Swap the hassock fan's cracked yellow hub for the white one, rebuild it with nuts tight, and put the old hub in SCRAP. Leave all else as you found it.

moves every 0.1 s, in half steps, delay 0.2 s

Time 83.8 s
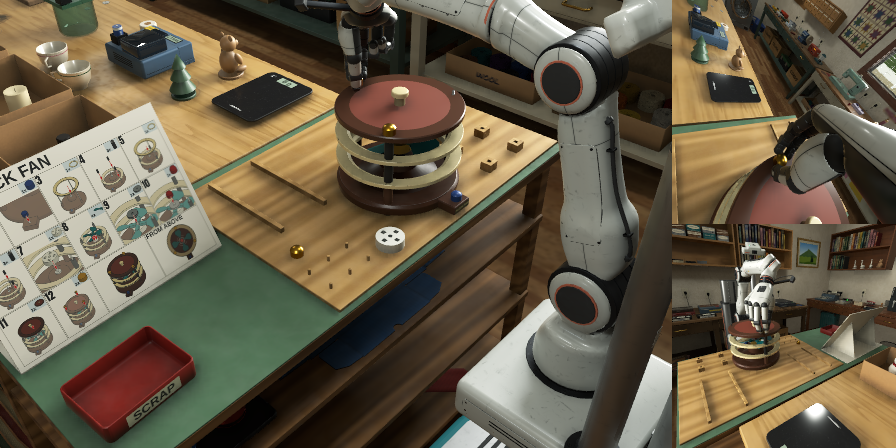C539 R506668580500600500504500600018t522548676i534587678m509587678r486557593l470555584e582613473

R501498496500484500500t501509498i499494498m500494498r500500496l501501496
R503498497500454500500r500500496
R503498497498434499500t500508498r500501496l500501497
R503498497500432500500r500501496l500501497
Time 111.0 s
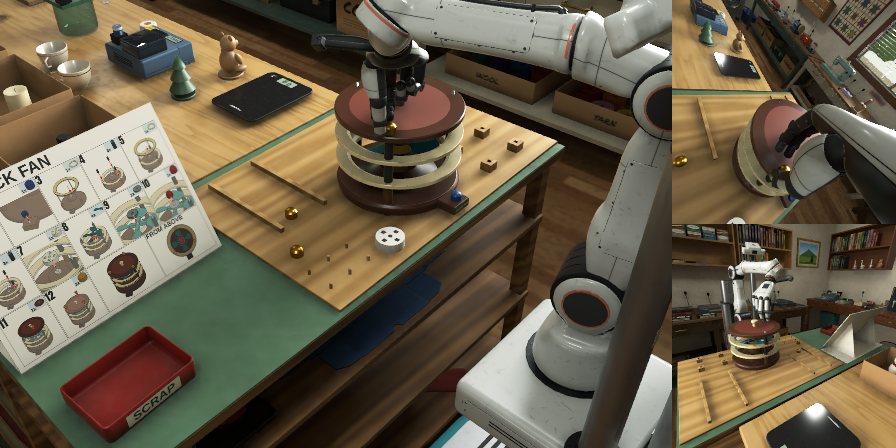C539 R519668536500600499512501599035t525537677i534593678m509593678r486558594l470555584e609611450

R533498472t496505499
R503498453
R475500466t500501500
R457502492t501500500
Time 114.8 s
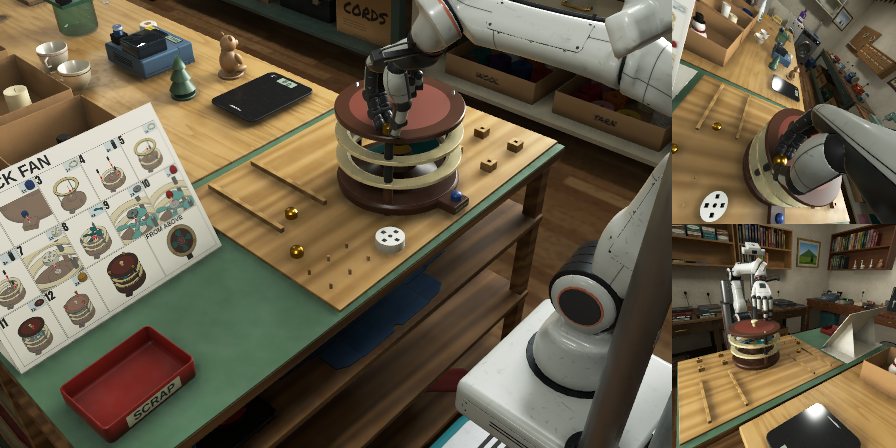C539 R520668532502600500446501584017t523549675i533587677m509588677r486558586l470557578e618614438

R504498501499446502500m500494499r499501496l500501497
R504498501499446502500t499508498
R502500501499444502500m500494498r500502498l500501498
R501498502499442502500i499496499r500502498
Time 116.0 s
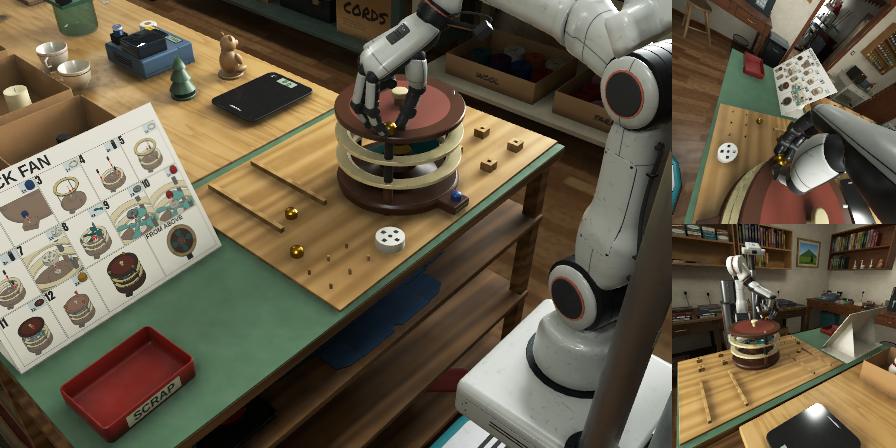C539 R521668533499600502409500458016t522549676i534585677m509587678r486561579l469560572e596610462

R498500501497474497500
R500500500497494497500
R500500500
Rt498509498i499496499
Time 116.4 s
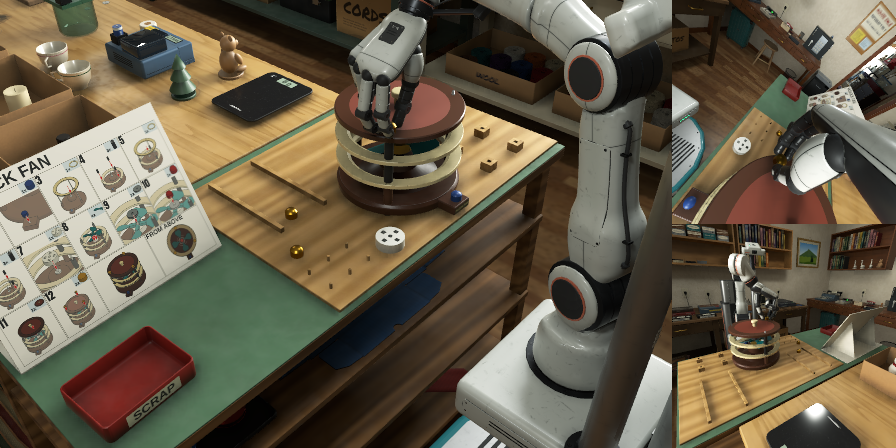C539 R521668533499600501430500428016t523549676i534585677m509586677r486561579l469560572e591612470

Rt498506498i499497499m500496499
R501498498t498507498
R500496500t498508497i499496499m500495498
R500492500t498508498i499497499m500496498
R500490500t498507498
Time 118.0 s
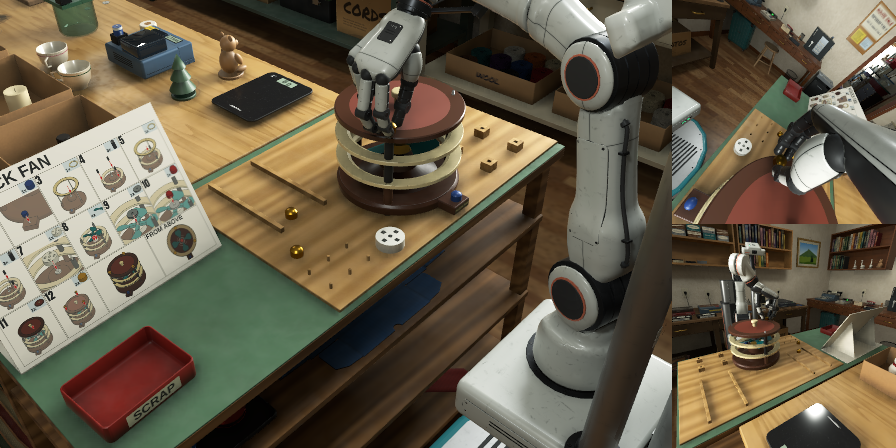C539 R520668533501600499430500429017t521547676i533585678m509587677r486561579l469560572e590612471

R503500497500566500500t500498500i500503500m500503500
R503498497502580501500t500494500i500506500m500505500r500498503l500499502
R503496497504582501500r500497509l501497507
R503496497505578504500r500499507l501498505
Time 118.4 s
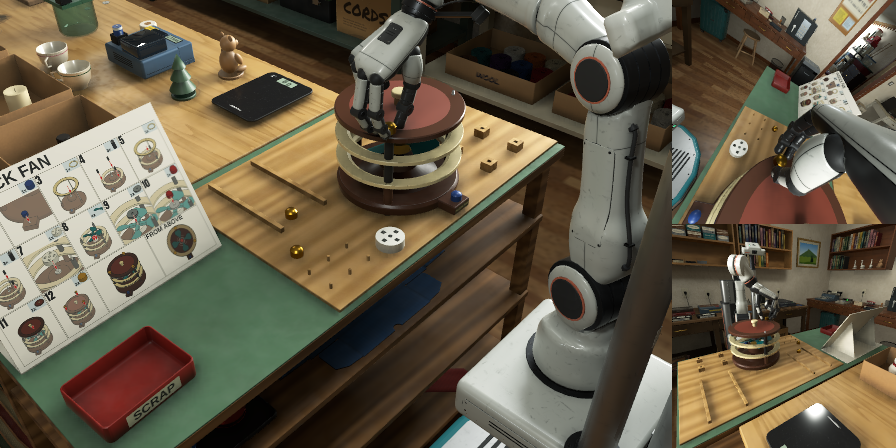C539 R520668533502600498410501456023t521545676i533589678m509590677r486561579l469560572e596610461

R503496497505572504500r500499504l502496505
R503498497503568503500r500500503l501499506
R501498498503564503500
R501498498504560501500r500500503
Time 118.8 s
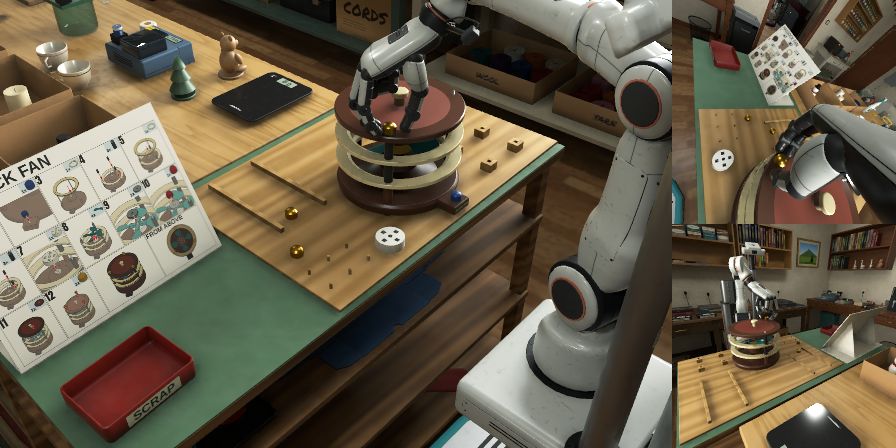C539 R521668533502600498401502512032t521540676i533593678m509593677r486558587l470556579e605611445

R501496498504558499500r500500503l500500502
R501496498504556499500r500500503
R501498498504556501500r500500503
R501498498504554501500r500499502
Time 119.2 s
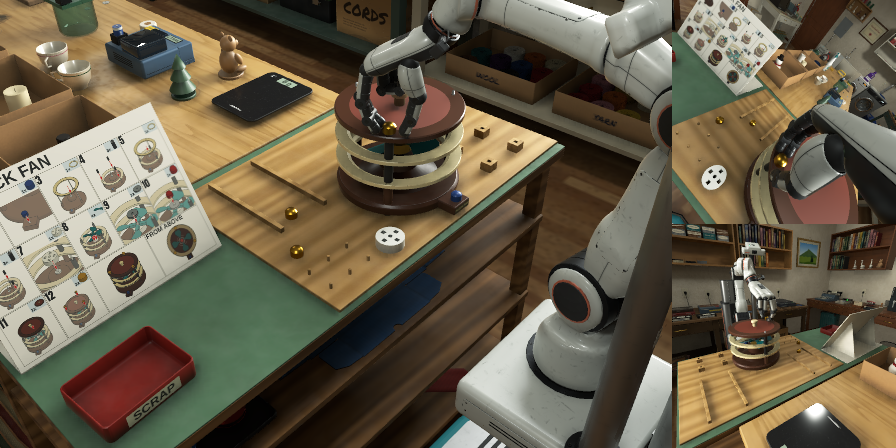C539 R521668532502600498416502555032t521540676i533593678m509593677r486558591l470556584e613613437

R499498498504554499500
R498498499502558499500
R498498501502560501500
R499498502502550499500
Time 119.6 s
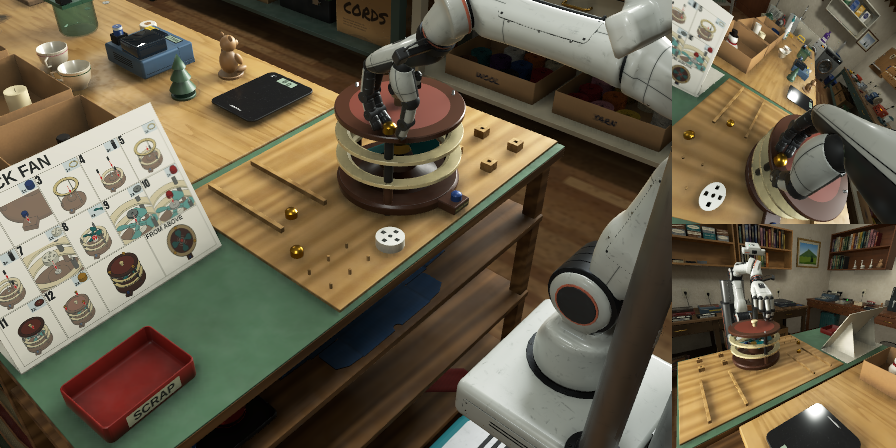C539 R520668532501600499447501584032t521540676i533593678m509593677r486557594l470555584e618614439

R499498502501526498500
R500500500501508498500
R500500500
Rt500504500i500497500m500497500
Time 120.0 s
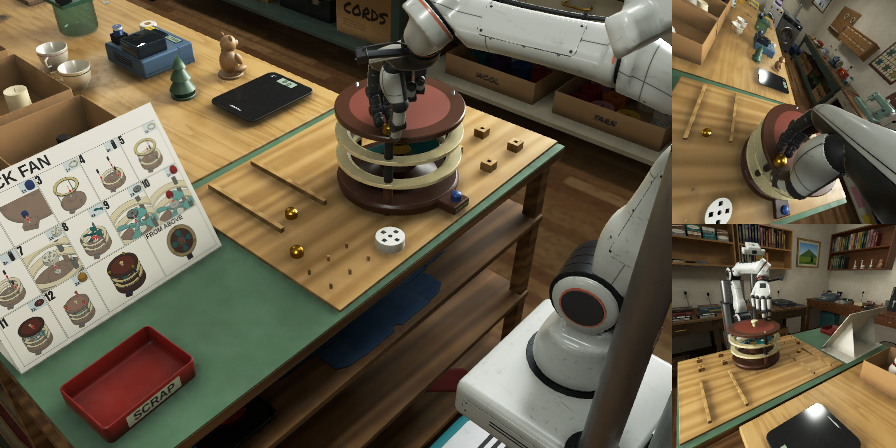C539 R520668532500600499474501596032t521540676i533593678m509593677r486557594l470555584e618613442

Rt500509500i500491500m500491500
Rt500502500i500500501m500499500
Ri500500501m500500501
Rt500502500i501500500m500501500
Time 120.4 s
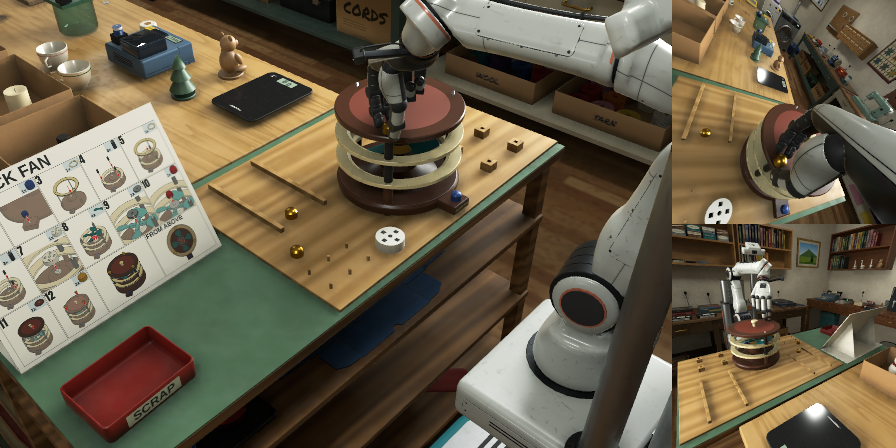C539 R520668532501600500473500596022t521545676i534588678m509588678r486557594l470555584e618613442

Ri500498499m500500501
Rm500500499
Rt500501500i499499500m500499500
Rt500503499i500497500m500497499r500500499l501500499
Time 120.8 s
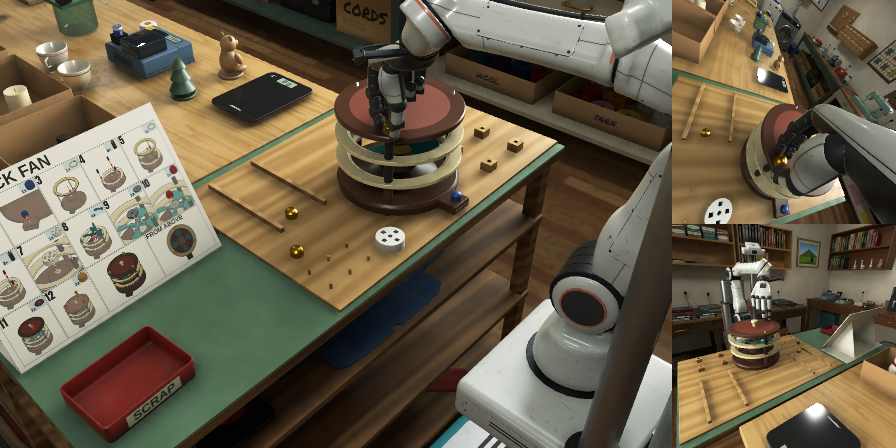C539 R520668532501600500473501596021t521547676i534588678m509590678r486557594l470555584e618613442

Rt501508498i499495499m500495499r500500496l501501496
Rt501506498i500496499m500496499
Rr500500496l501501496
R502500501500490500500t500506498m500497499r500500496l501501497
R502500499498466499500t500507498i499496499r500500496l501501497
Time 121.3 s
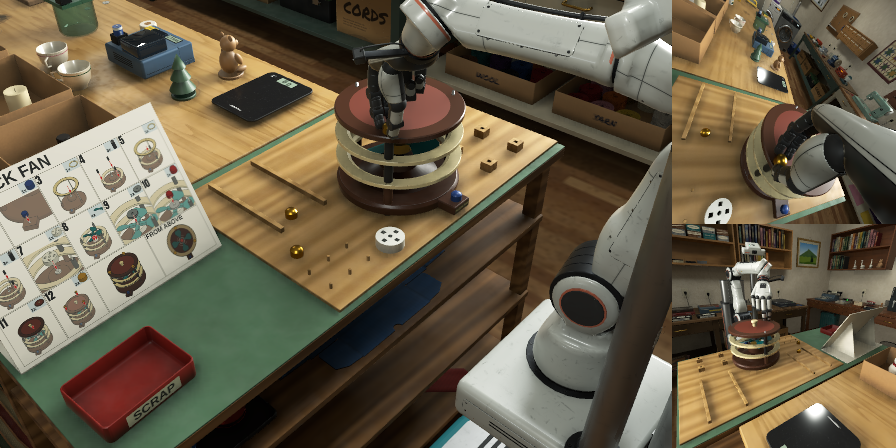C539 R520668532501600500473501596018t522548676i534587678m509588678r486557590l470556580e618613442

R502500499498446499500t500508498m500496499r500501496l500501497
R504500501499440502500t500509498i499495498m500496498r500501496l500500497
R504500501499444502500t500510497i499494498m500495498r500501496l500501497
R504500501499444502500r499501496l500501497
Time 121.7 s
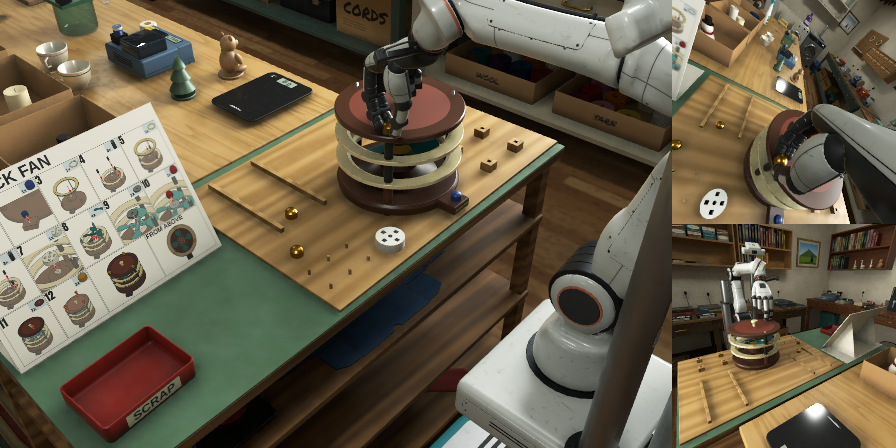C539 R520668532502600499443502582017t522549676i534587678m509588678r486557585l470558576e618614438

R502500501499444502500l500501497
R502500501499444502500r499502498l500501498
R501500502499444502500
R501498502498444501500
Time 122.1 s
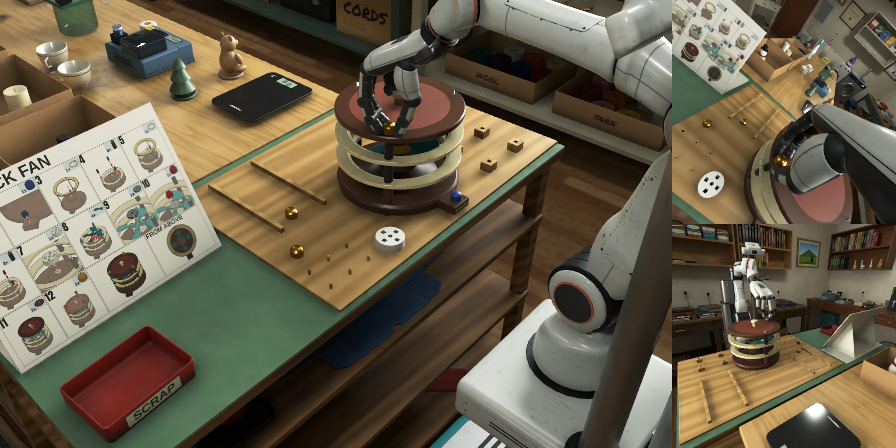C539 R521668532502600500414501550017t522549676i534586678m509588677r486558581l469559573e612613437

R501500502498440501500r500502499
R501500502498434499500
R501500502496432499500
R501500502496428499500
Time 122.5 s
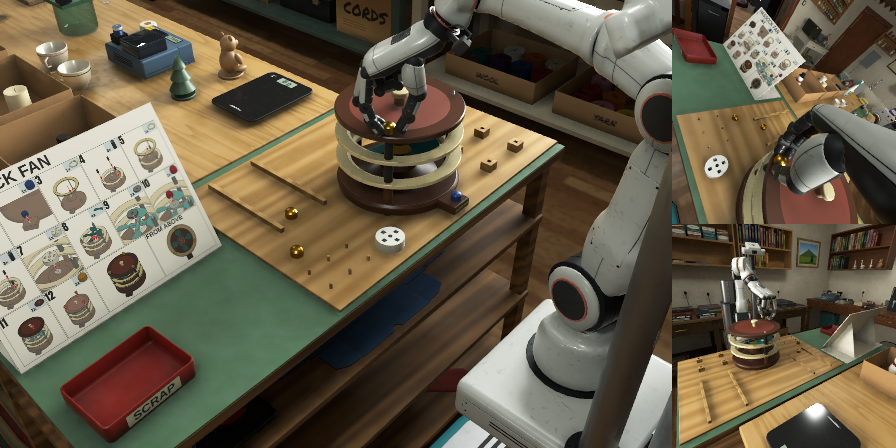C539 R521668533501600501400501506017t521549676i534586677m509588677r486561580l469559573e605611446

R499500504496424499500
R499500502496420499500
R499500502494420498500
R498500501495440496500
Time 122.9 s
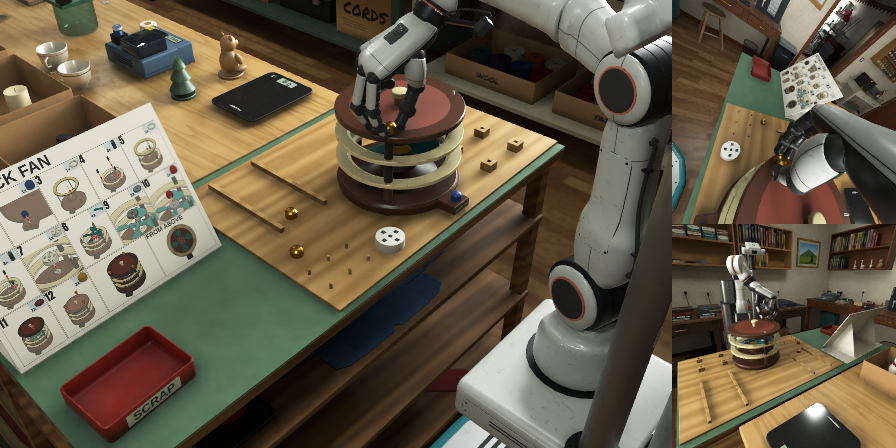C539 R521668533500600501413501450017t521549676i534586677m509588677r486561580l469559572e596610462

R498500501497474497500
hold
hold
hold
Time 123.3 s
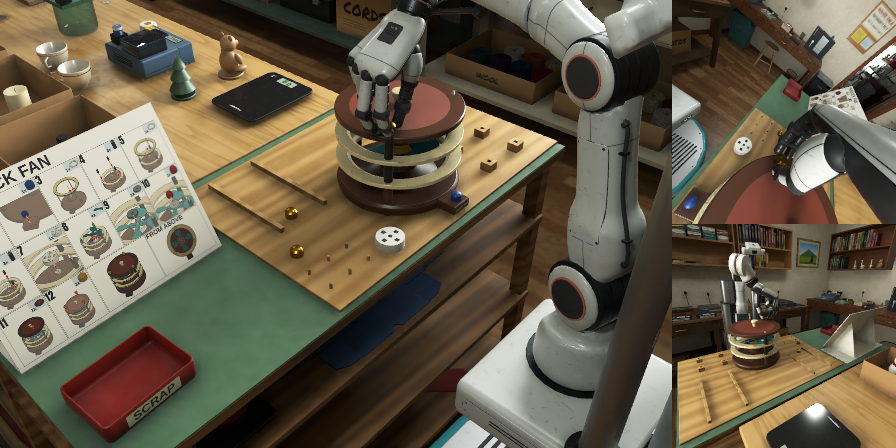C539 R521668534500600501430500429017t522548676i534586677m509587677r486561580l469559572e591612471

R501498498498500499500
hold
R501494498
R501492498
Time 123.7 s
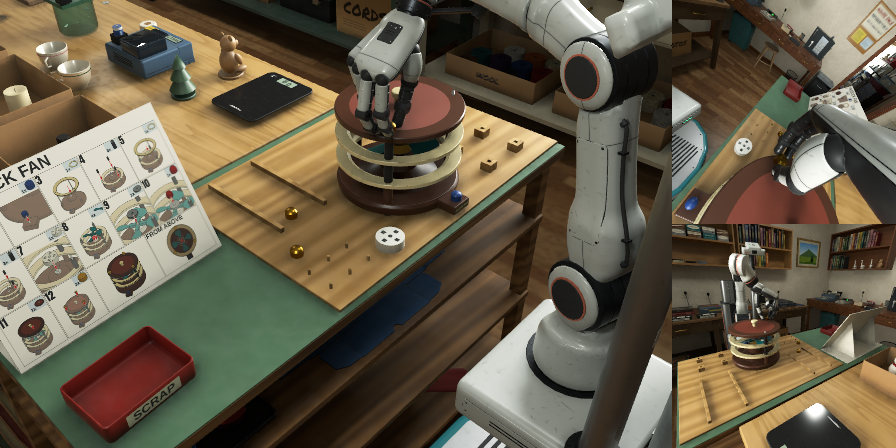C539 R521668533500600499430500429017t522548676i534586677m509587677r486561580l469559572e590612471

R501490498
R502490499
R502490499
R502492501
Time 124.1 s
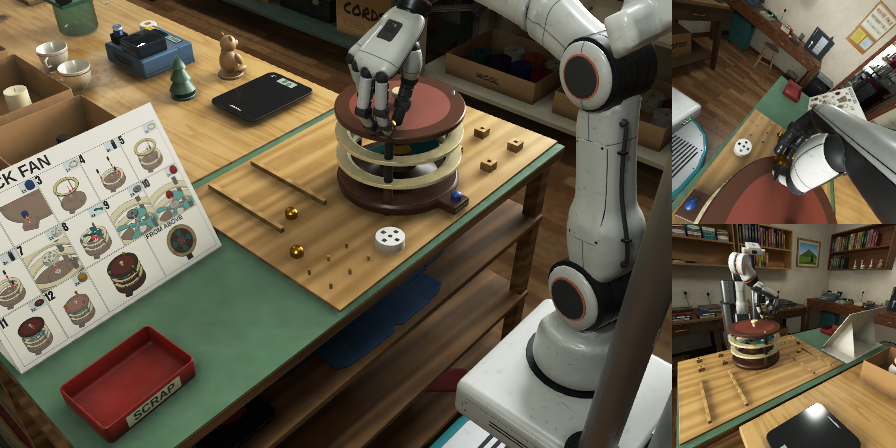C539 R521666533500600499430500429017t521549676i534586677m509587677r486561580l469559572e590612471

hold
hold
R501496498
R501484498
R496470499500504500500
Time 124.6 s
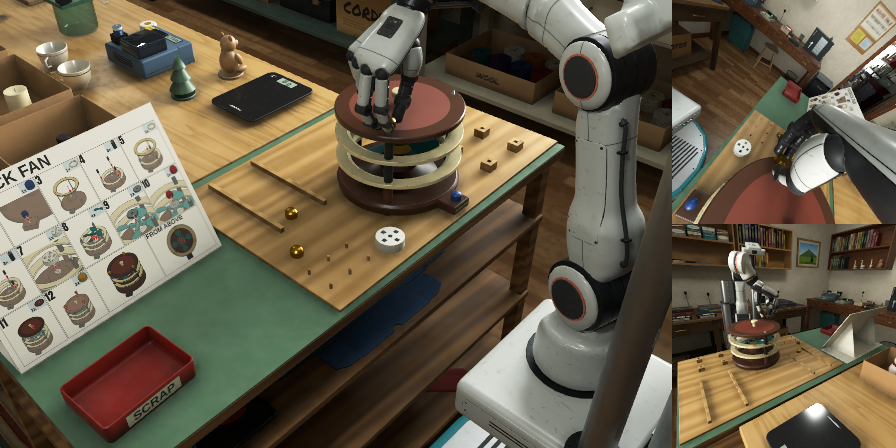C539 R521665533501600499430500429017t521549676i534586677m509587677r486561580l469559572e590612471

R474462503500520500500
R446462507500540500500
R429474509502552501500
R421488508501558502500
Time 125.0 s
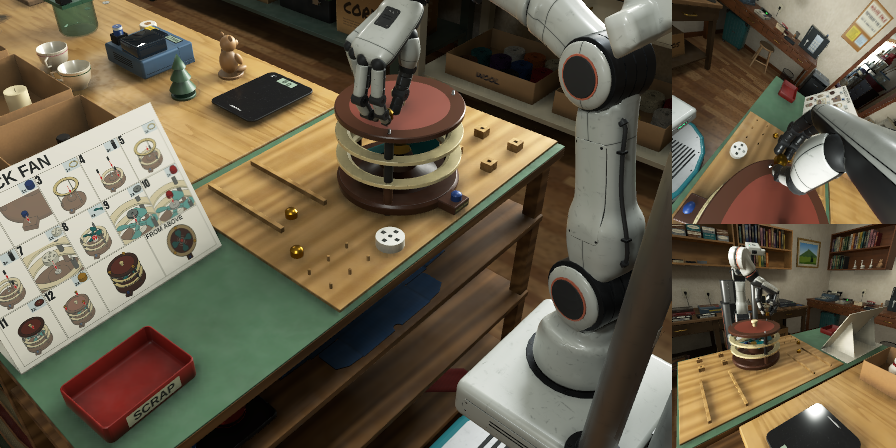C539 R516659534501600499422500437017t521549676i534586677m509587677r486561580l469559572e589612472

R417496507503562505500
R411498505505564506500
R421496494505562506500
R435496479505560506500
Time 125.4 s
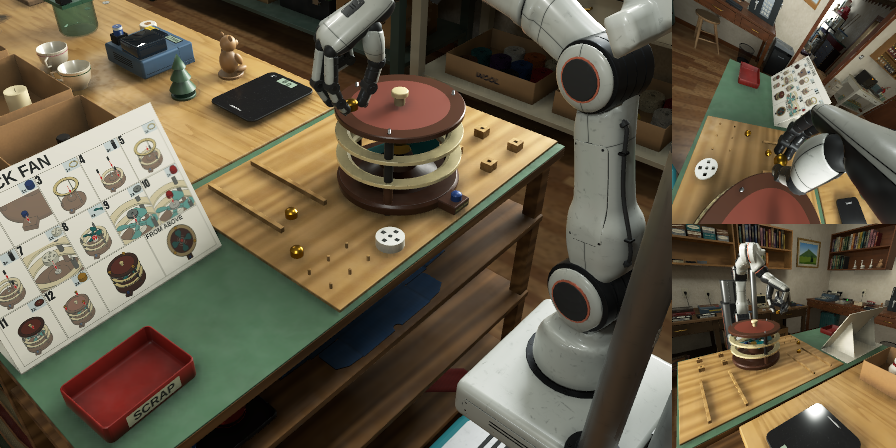C539 R498657536503600498403502477017t521549676i534586677m509587677r486561580l469559572e589611469

R459496461507556506500
R481496443505554506500
R497500432505550506500
R507516433503548503500t502509498
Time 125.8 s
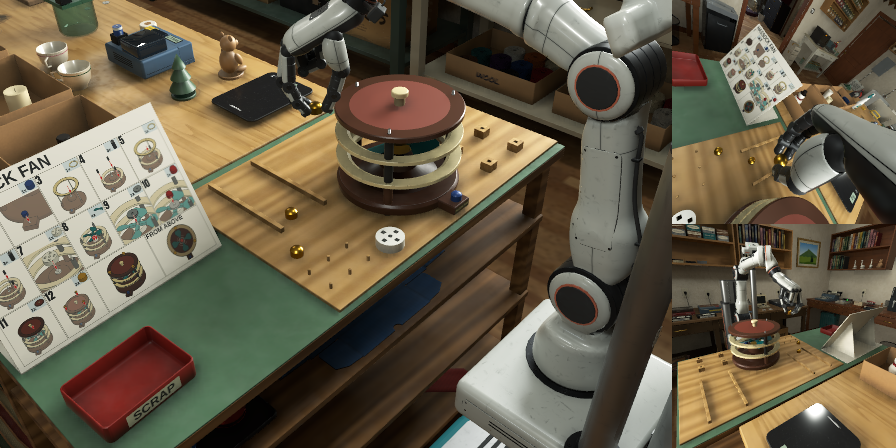C539 R486657530502600498402502521017t521549676i534586677m509588677r486561580l469559572e595610459

R513534441502548501500
R512544451502548501500
R508550465502548501500
R507556477502550501500
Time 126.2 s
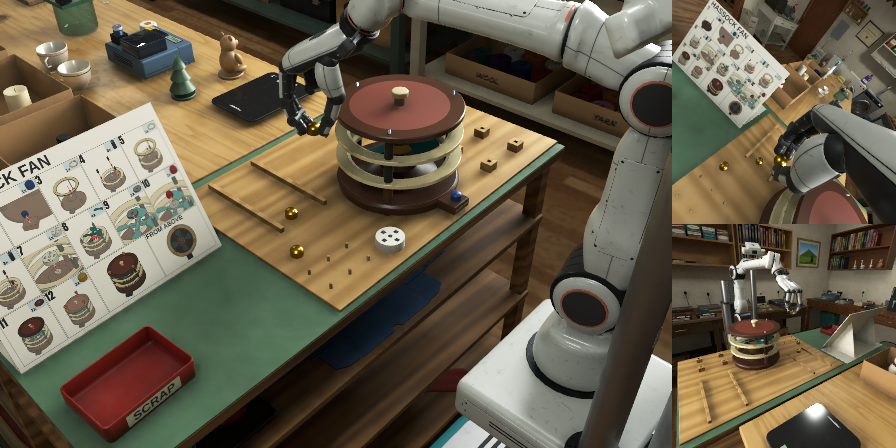C539 R487662517501600499417501556017t522548676i534586677m509587677r486561580l469559572e607610451

R504568487500552500500
R502580492500556500500
R501594496501558498500
R501606498501560498500
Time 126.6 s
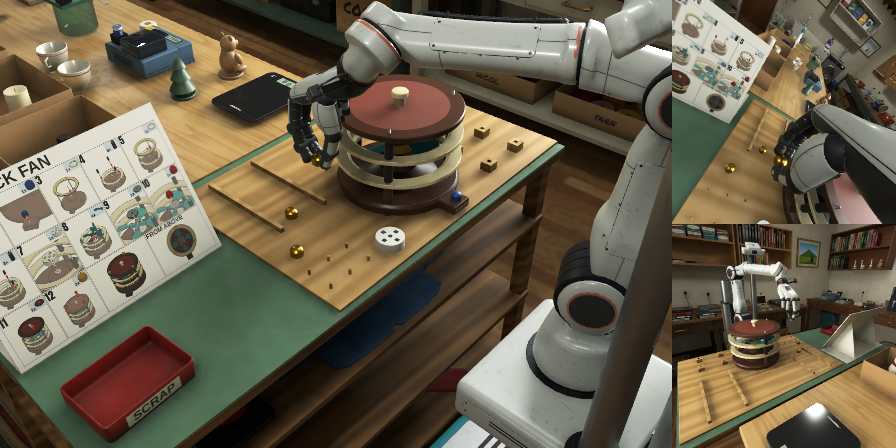C539 R488676512500600500445500584017t522548676i534586677m509587677r486561580l469559572e608610453

R500610500501562498500
R500612500499564498500
R500598500499550498500
R502568501501524498500
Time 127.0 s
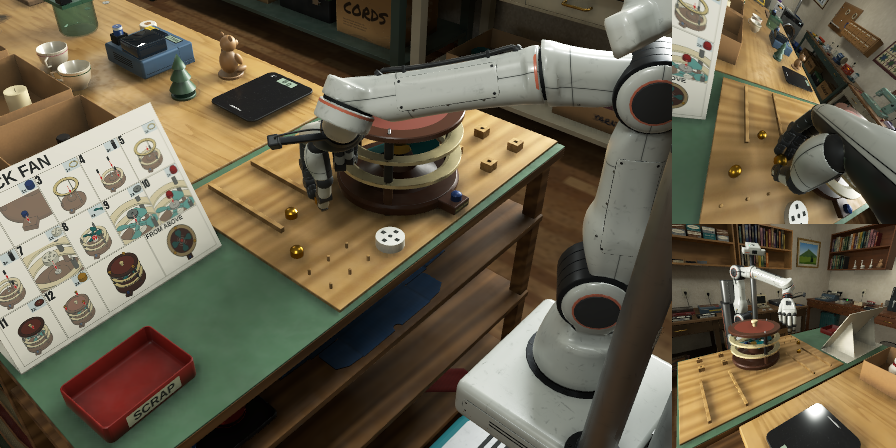C539 R488699512500600500489500599017t522548676i534586677m509587677r486561580l469559572e592610457

R502538501500504500500
R502526501
R504518501
R504510501
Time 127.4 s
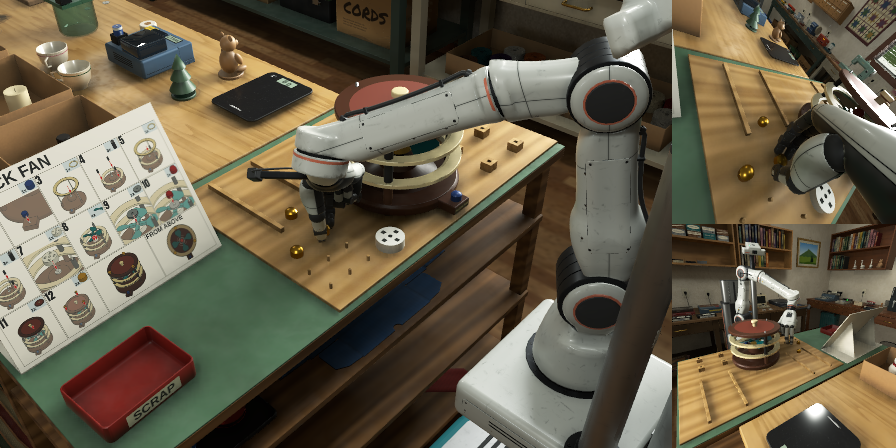C539 R488713512500600500506500600017t522548676i534586677m509587677r486561580l469559572e585611458

R502504501
hold
hold
Rt500505499i500497499m500497499
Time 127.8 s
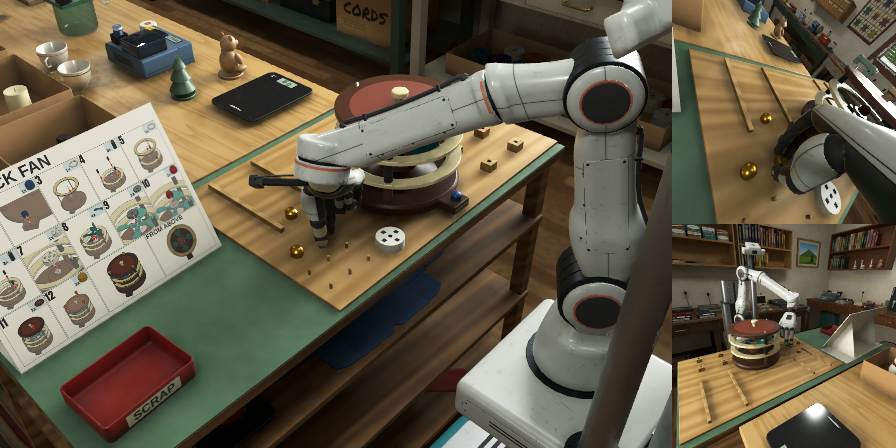C539 R488715512500600500505500600017t522549676i534586677m509587677r486561580l469559572e585611459

Rt500499500i500499500m500499500
Ri500501500m500501500
Rt500498500i500502500m500502500
Rt500498500i500503500m500503500
Rt500497500i500503500m500503500
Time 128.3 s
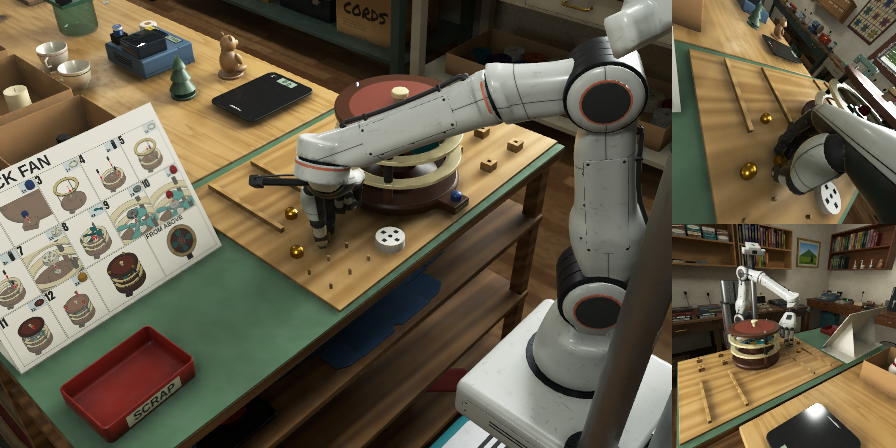C539 R488715512500600500505500600020t522547676i534588678m509589678r486561580l469559572e585611459

Rt500492500i500504500m500504500r500499502l501498503
Rt500491501i500504500r500497509l501496505
Rt500491501r500499507l500499506
R502498501t500493501r500499504l500499504
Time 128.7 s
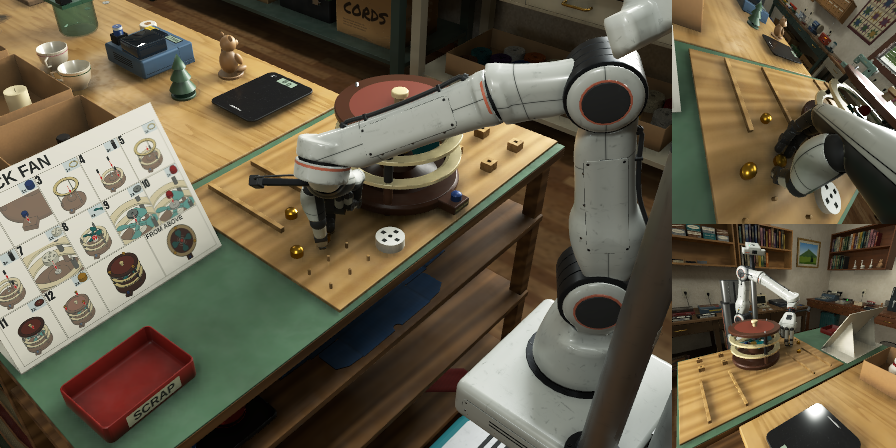C539 R488715512500600500505500600030t522542676i534592678m509593678r486559583l470557575e585611459

Rr500500503
Rt499497500l500500502
R502484501r500500503l501500502
R502460501t499500500r500500503l501500502
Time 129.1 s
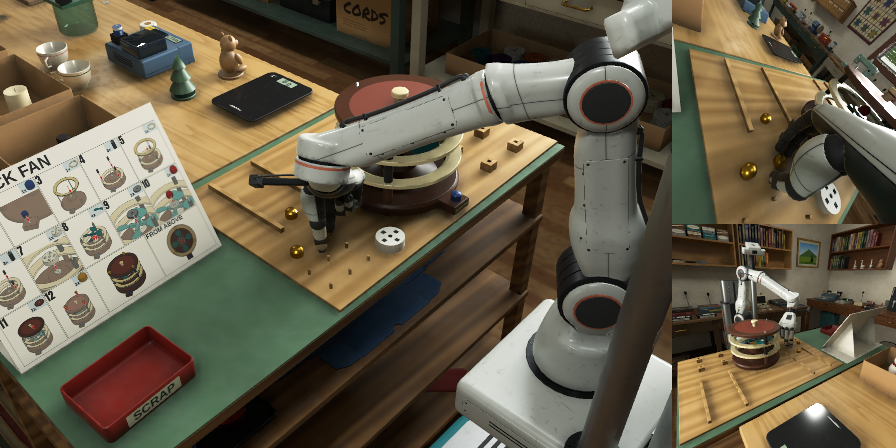C539 R488715512500600500505500600036t522536677i534593678m509594678r486558589l469556579e585611459

R505434504t500497500i500506500m500505500r500500503l501500502
R512416510500498500500t500498500l500500502
R516404517500496500500r500499502l500500503
R519398520500496500500m500502500
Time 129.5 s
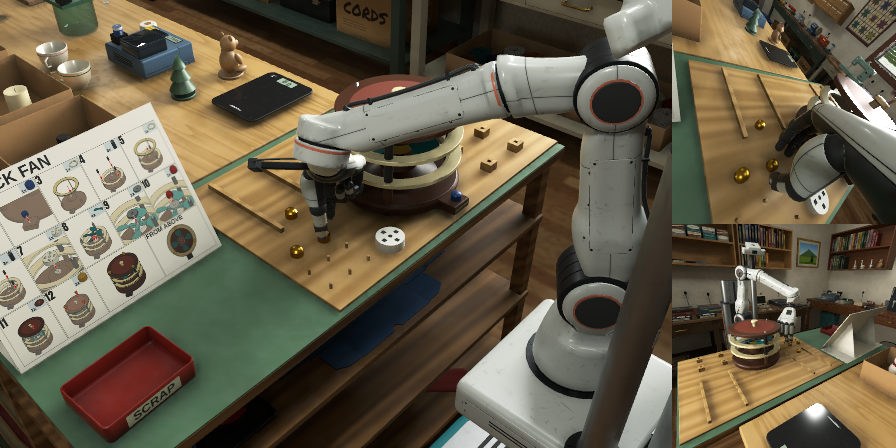C539 R489702513500600500505500600043t521534677i534598678m509597678r486558592l470556582e590610458

R521394523501496498500r500499501l501499502
R522394523501496498500
R524394526500496500500
R527398531500494500500
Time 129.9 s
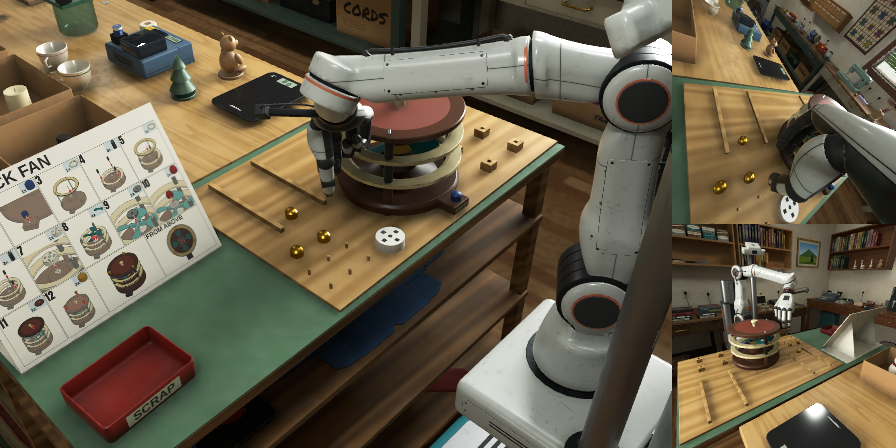C539 R493679517500600500501500600045t521533677i534599678m509599678r486557594l470555585e597610456

R534400539501494498500
R542412548501494498500
R552424559500494500500
R560440567500494500500
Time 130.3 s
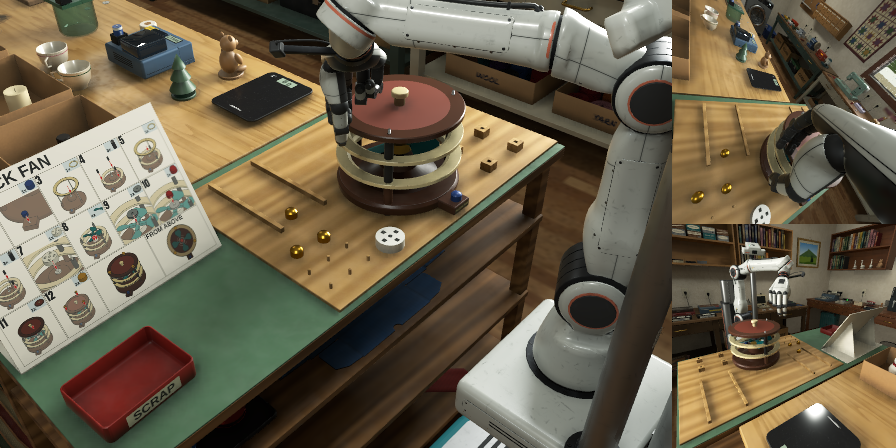C539 R500658526500600500497500600045t521533677i534599678m509599678r486557594l470555585e601610455

R566460575
R570478581502496499500
R574490584502494499500
R574500584502494501500
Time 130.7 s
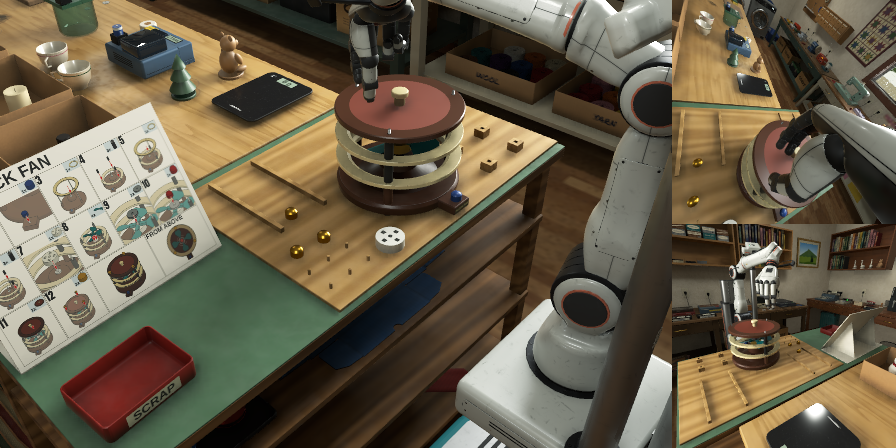C539 R514648542500600499492501600045t521533677i534599678m509599678r486557594l470555585e604610452

R567506578
R555512562504498499500
R536514542
R519514520502500499500
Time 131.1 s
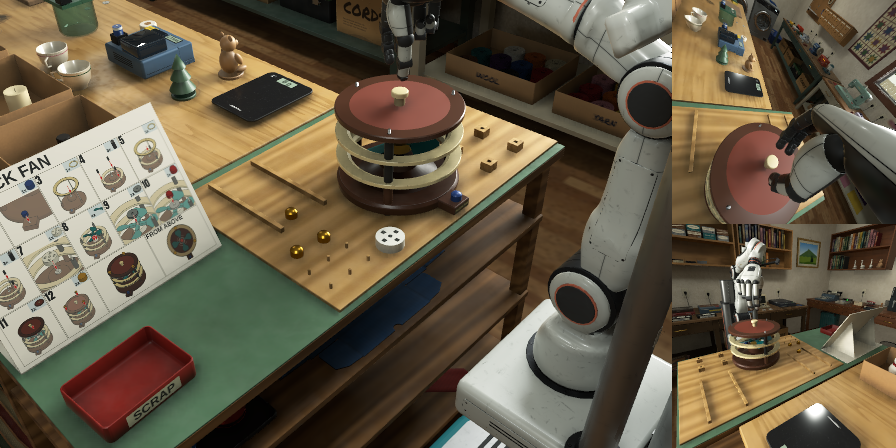C539 R528649558500600499488501599045t521533677i534599678m509599678r486557594l470555585e603610451

R507510506
R502506501
hold
hold
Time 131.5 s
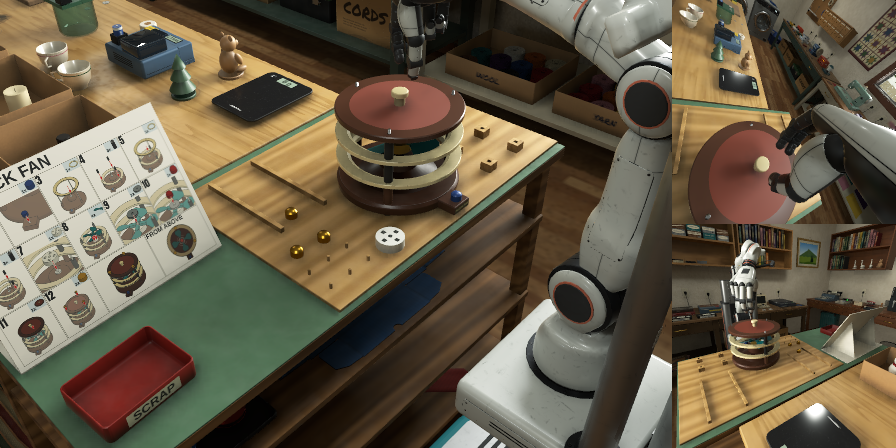C539 R531651561500600500488500599045t521533677i534599678m509599678r486557594l470555585e603610451

hold
R492512498
R485526496
R483540493
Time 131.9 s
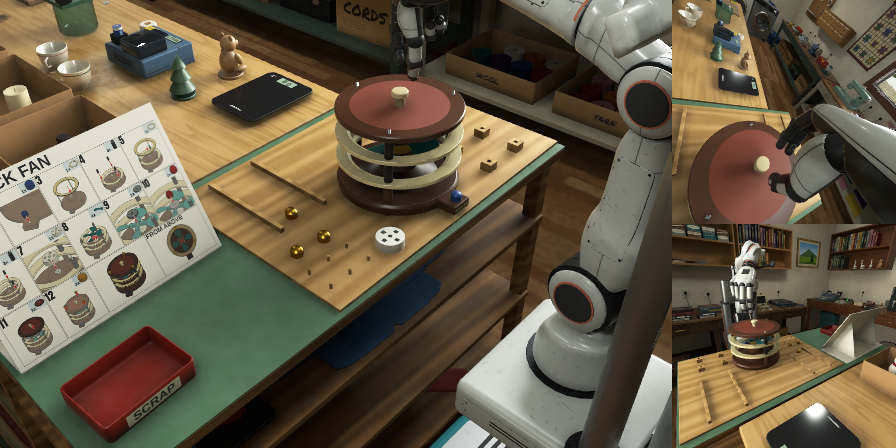C539 R530652561500600500488500599045t521533677i534599678m509599678r486557594l470555585e603610451

R485546494
R490544497
R496540499
R501532498
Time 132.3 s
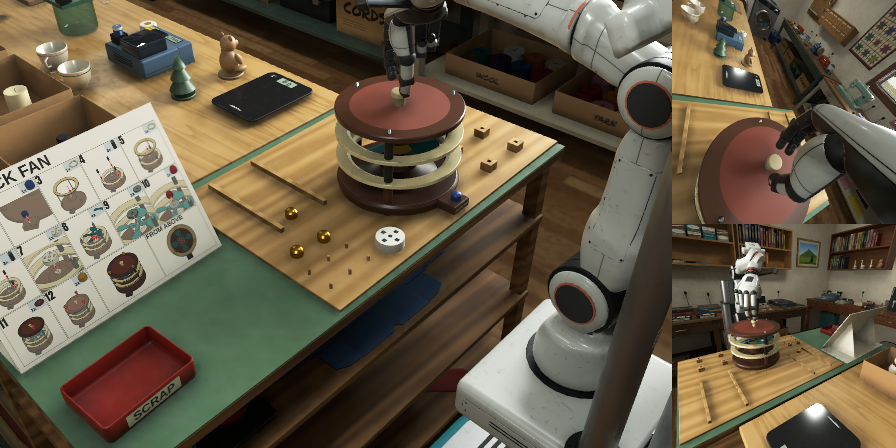C539 R527662560501600500488500599045t521533677i534599678m509599678r486557594l470555585e603610451

R502524499
R502514499
R502508501
hold
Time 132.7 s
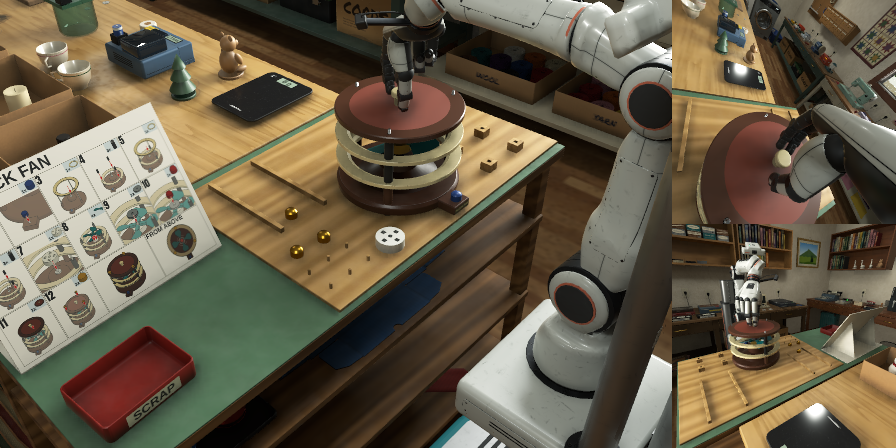C539 R527668560501600500488500599045t521533677i534599678m509599678r486557594l470555585e604610450

hold
Rt500503500i500498500m500497500
Rt500509500i500493500m500492500
Rt500512500i500489500m500488500
Rt500512500i500489500m500488500
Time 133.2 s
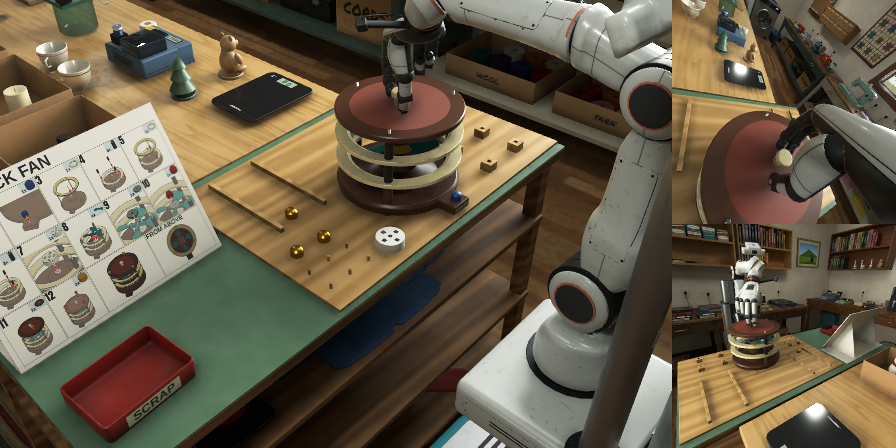C539 R527668560501600500488500599039t521536677i534597678m509596678r486557594l470555585e604610450

Rt500511500i499488500m500493500
Rt501500499i499501500m500499499l500500499
R501498498t502510496i498497498m499496497r500501497l500501497
Rt503521492i498492496m499490495r500500496l501500496
